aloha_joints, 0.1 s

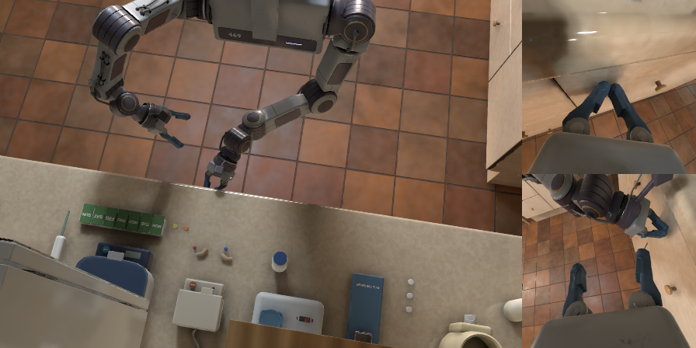R joints 128 16 -28 115 -64 -28 81, 321 -199 271, 0 77 -64, 100 0 0, 72. L joints 20 -8 123 75 -26 39 8, 454 -109 155, 78 -36 -51, -44 -90 -4, 0. Torso joints 666. Base. Camera 857 136 1602, -32 -7 -95, -17 98 -1
[0.350, -0.146, 2.144, 1.314, -0.450, 0.683, 0.146, 0.00, 2.234, 0.278, -0.492, 2.012, -1.117, -0.488, 1.421, 0.99, 0.666, 0.000, 0.000, 0.000]

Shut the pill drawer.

[0.360, -0.152, 2.152, 1.296, -0.440, 0.677, 0.153, 0.00, 2.234, 0.278, -0.491, 2.010, -1.117, -0.489, 1.423, 0.99, 0.666, 0.000, 0.000, 0.000]
